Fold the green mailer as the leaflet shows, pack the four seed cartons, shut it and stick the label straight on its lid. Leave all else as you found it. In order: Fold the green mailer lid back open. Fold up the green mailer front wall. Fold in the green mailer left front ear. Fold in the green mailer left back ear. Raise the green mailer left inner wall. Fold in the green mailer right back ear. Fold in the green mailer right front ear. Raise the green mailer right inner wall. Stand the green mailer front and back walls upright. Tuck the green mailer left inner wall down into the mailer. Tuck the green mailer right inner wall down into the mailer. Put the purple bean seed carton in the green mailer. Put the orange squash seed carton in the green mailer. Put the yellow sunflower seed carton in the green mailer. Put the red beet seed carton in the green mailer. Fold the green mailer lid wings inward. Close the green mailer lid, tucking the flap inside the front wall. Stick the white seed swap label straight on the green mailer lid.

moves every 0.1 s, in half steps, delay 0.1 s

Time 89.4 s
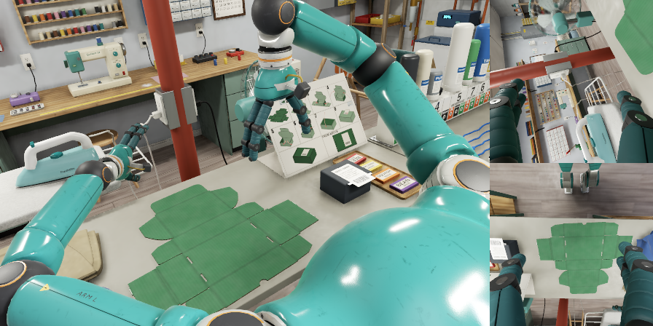C530 R506577406499600501418500443126t500425646i512574647m488574647e563554440 L415610464512531594476593473126t500575645i512426647m488426647e409593334

L487552479473502481500e500506500
L478550475477504486500e499510496
L471542473481506493500e499510496
L467540472485506498500e498510492
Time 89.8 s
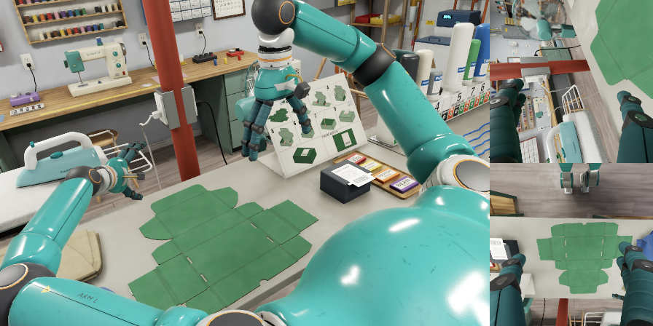C530 R506577406499600501418500443126t500425646i512574647m488574647e563554440 L412621459519545587487589456126t500575645i512426647m488426647e409594334

L468530476489504499500e498506494
L473524481492504500500e499506496
L481514487494504502500e499502498
L487512491
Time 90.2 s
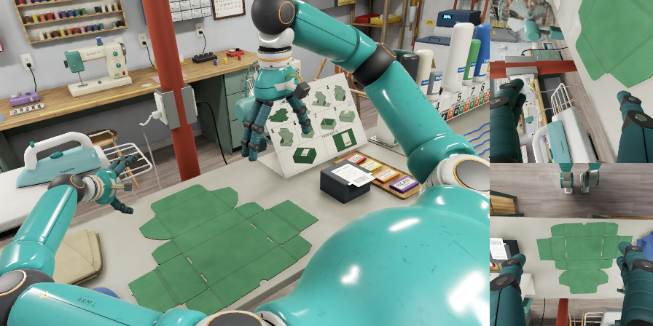C530 R506577406499600501418500443126t500425646i512574647m488574647e563554440 L405627454523552582486586450126t500575645i512426647m488426647e409596333

L493504496
hold
hold
R497504503 L500502500t500499500i500501500m500501500
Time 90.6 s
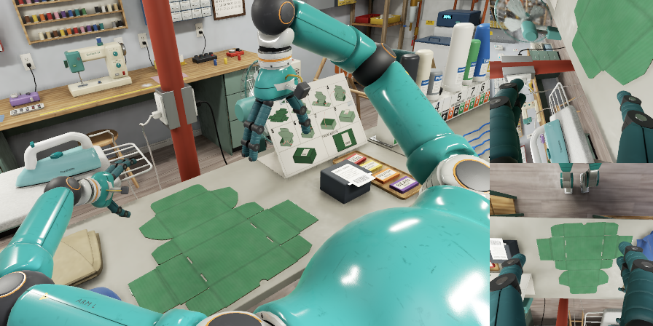C530 R506577406499600501418500443126t500425646i512574647m488574647e563554440 L404628453523553582485585449126t500575645i512426647m488426647e409596333

R480528523503500503500e513496500 L500510500t500491500i500509500m500509500
R461554543506500507500e523490499 L500516500t500488500i500512500m500512500
R453566554509500508500e521492500 L500520500t500489500i500511500m500511500
R452568556509500508500e504508505 L500518500t500492500i500511500m500511500
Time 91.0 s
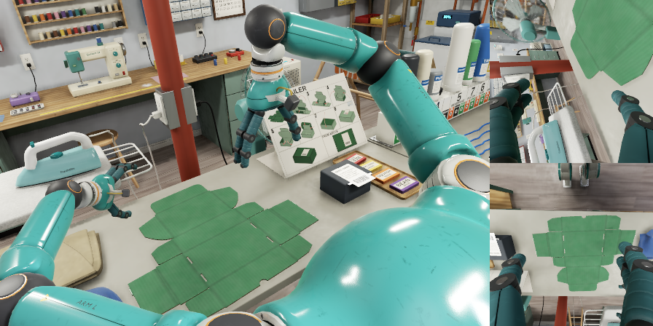C530 R500585412497600504418499443126t500425646i512574647m488574647e565553440 L404631453523553582485585449112t500565646i512436647m488436647e409597332

R452566556509500508500e493526512 L499520498t500493500i500511500m500511500
R451566554509500508500 L498522499t500494500i500511500m500511500
R453566554511500509500 L498522501t500494500i500511500m500511500
R453566554511500509500 L500520500t500494499i500509498m500509498
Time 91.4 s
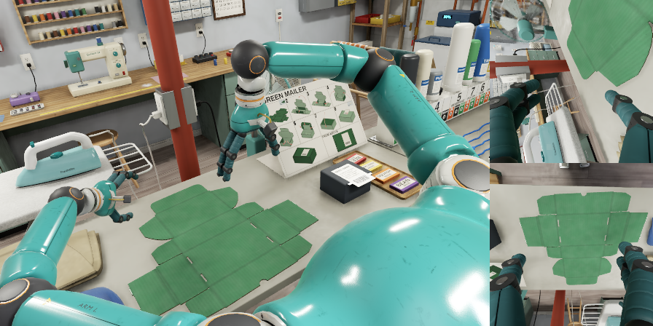C530 R490600425491599510418499443126t500425646i512574647m488574647e564558442 L404635452523553582486585449090t500556646i512449647m488449647e409600332

R453566554509500508500 L500520500t500493500i500504500m500504500
R451566554509500508500 L500520500t500492500i500503499m500503499
R451566554509500510500 L500520500t500501500i500504499m500504499
R453566554509500510500 L500520500t500493500i500510498m500510498
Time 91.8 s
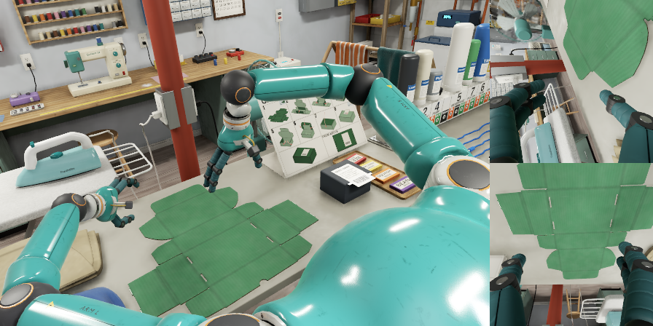C530 R479614437485597517418498442126t500425646i512574647m488574647e560566445 L404640453523553582485585449075t500548646i512456646m488456646e409603333

R453566554511500507500 L500520500t500497500i500500499m500500499
R451566554511500507500 L498520499498500499500t500495498i500497500m500497500
R451566554509500508500 L498520499t500495499i500501500m500501500
R453566554509500510500 L500520500t500499499i500498501m500498501
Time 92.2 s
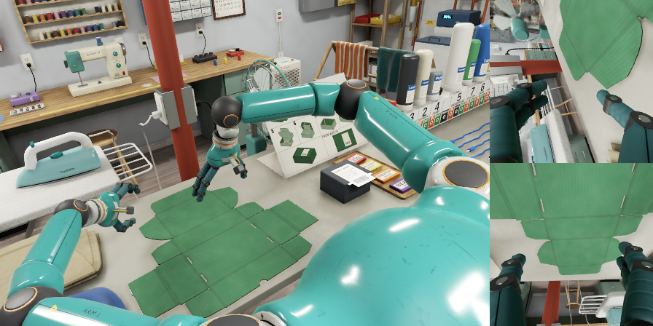C530 R468629449480595524418497442126t500425646i512574647m488574647e555575446 L404644452523553581486585449069t500544645i512458645m488458645e410605333

R453566554511500509500 L500520500
R451566554511500509500 L500520500
R449564555509500508500 L498520499i500499500m500499500
R451566554509500508500e467538487 L498520499
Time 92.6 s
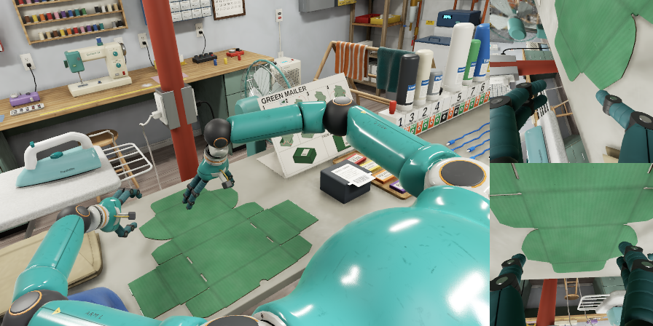C530 R457643461474592530419496442126t500425646i512574647m488574647e549585445 L404649452523553581486585448069t500544645i512457646m488457646e410608333

R455566551509500508500 L500520500
R463562542509500508500 L500522500e503508503
R478558523 L500532500e506514505
R492548509 L500542500e508522506
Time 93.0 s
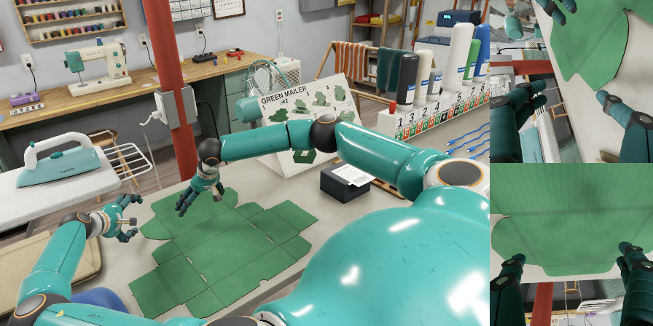C530 R449658471470589535419496442126t500425646i512574647m488574647e541594442 L403653452523553581486585448069t500544645i512457646m488457646e411610334

R498540501 L500540500e507524504
R500530500 L500528500e505518503
R500516500 L500520500t500503500
Lt500507501
